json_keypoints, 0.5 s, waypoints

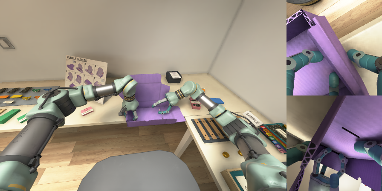R 532 -152 47, 4 81 -58, -100 4 0, 74, tips 0 -45 147, 39 22 146, -38 22 146. L 500 15 18, 0 1 -100, 3 100 1, 44, tips 0 32 147, 24 -15 145, -25 -15 145. Base. Head -7 40. Camera 108 -12 515, 76 -9 -65, -12 -99 0
{"right": {"points": [527.7, -249.5, 116.5, 579.1, -154.1, 46.8, 485.3, -149.8, 46.7], "thumb": [0.0, -45.3, 146.7], "index": [39.1, 22.5, 146.5], "middle": [-38.5, 22.3, 146.5]}, "left": {"points": [500.5, 14.8, 138.2, 501.6, 47.4, 18.3, 499.3, -16.4, 18.0], "thumb": [0.0, 32.4, 146.6], "index": [24.2, -15.2, 145.1], "middle": [-24.5, -14.9, 145.2]}, "base": [0.0, 0.0, 0.000], "head": [-0.122, 0.700]}

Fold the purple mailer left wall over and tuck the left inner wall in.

{"right": {"points": [526.6, -246.0, 104.5, 583.0, -150.3, 35.7, 479.3, -145.4, 35.7], "thumb": [0.0, -41.4, 145.7], "index": [57.4, 25.5, 146.7], "middle": [-39.2, 22.9, 146.5]}, "left": {"points": [500.9, 17.3, 134.9, 501.2, 28.2, 15.0, 500.4, 6.8, 14.9], "thumb": [0.0, -2.9, 128.3], "index": [-10.8, 6.2, 121.3], "middle": [11.0, 6.5, 121.0]}}
